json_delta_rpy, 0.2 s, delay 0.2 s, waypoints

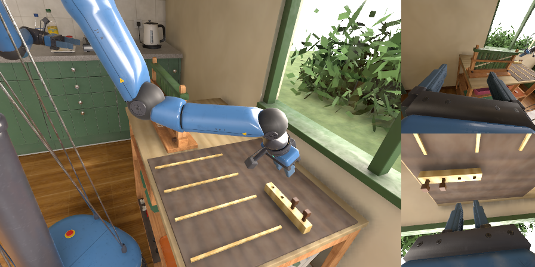R 304 -748 151, 48 -28 -83, 51 86 0, 26. L 527 418 319, 54 -83 -14, -84 -55 0, 94. Base. Camera -319 -737 589, 78 35 -52, 45 -89 7

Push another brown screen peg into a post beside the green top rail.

{"right": {"position": {"x": -31.8, "y": -52.1, "z": -26.0}, "rotation": {"roll": -0.8, "pitch": -1.0, "yaw": -8.3}}, "left": {"position": {"x": 0.0, "y": 0.0, "z": -0.3}}, "base": {"forward": 0.0, "left": 0.2, "turn_left": 0.0}}
